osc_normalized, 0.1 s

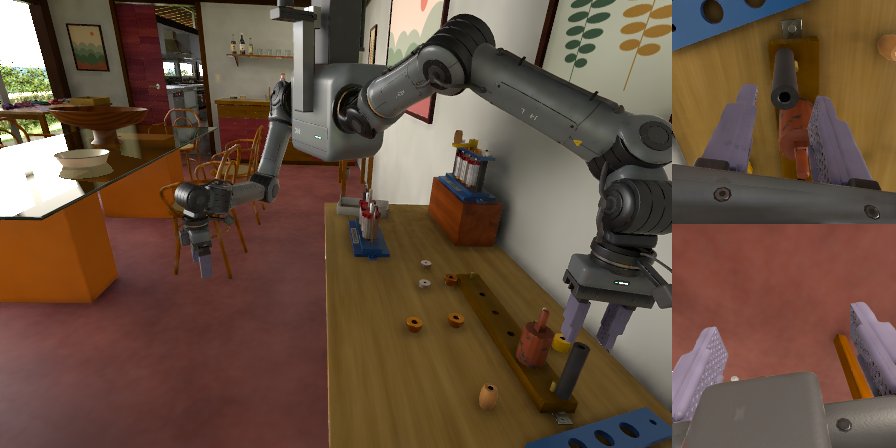R 461 42 783, 0 0 -100, 0 -100 0, 94. L 62 838 954, 0 0 -100, 69 -72 0, 40. Base. Camera 621 970 1303, -51 -76 -40, -84 54 4

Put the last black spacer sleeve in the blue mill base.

[0.000, 0.000, 0.000, 0.000, 0.000, 0.000, -1.00, 0.000, 0.000, -0.031, 0.000, 0.000, 0.000, 0.16, 0.000, 0.000, 0.000]
